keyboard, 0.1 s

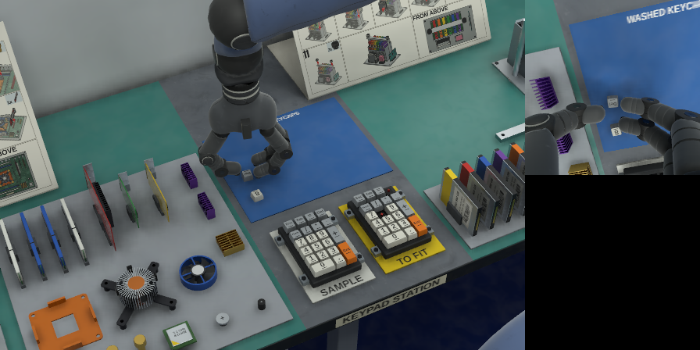R -65 1088 1073, 1 100 0, 99 -1 16, 19, tips 0 -22 158, 15 20 160, -15 19 160. Camera 1964, -2 72 70, 100 3 0

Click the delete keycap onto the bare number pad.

> d1 f4
